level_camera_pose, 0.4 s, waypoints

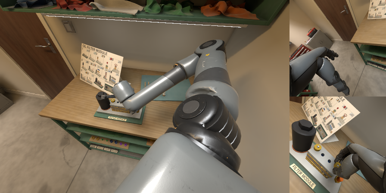R -104 504 411, -1 100 0, 1 0 100, 16, tips 16 31 123, 25 62 124, 6 64 124, -14 42 56. L -548 369 47, 0 100 0, 74 0 -67, 96, tips 17 13 122, 29 -106 123, 6 -107 125, -18 -107 121. Base. Head -48 48. Camera 623, 0 74 67, 100 0 0
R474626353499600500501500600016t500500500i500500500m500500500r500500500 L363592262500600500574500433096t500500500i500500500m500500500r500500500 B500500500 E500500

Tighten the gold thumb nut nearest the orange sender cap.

R474626354500600500574500568001t503523492i499492497m500489495
